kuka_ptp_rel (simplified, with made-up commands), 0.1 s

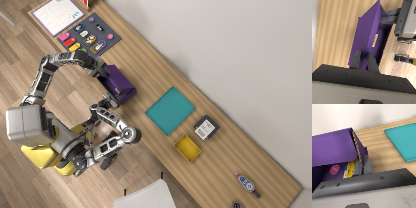R joints 108 28 -109 131 -145 98 113, 470 -101 113, 90 -14 -42, -14 -99 2, 3. L joints 95 24 -64 87 -89 94 -36, 496 34 192, 21 -35 -91, -95 13 -27, 21. Torso joints 237. Base. Camera 343 -481 1130, 20 16 -97, 62 -78 0

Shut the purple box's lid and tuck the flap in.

R: PTP_REL {A1 0.02, A2 -0.02, A3 0.02, A4 0.05, A5 0.02, A6 0.06, A7 0.02}
R: GRIP(3.2)
L: PTP_REL {A1 -0.11, A2 0.24, A3 -0.01, A4 0.37, A5 -0.43, A6 -0.44, A7 -0.13}
L: GRIP(19.1)
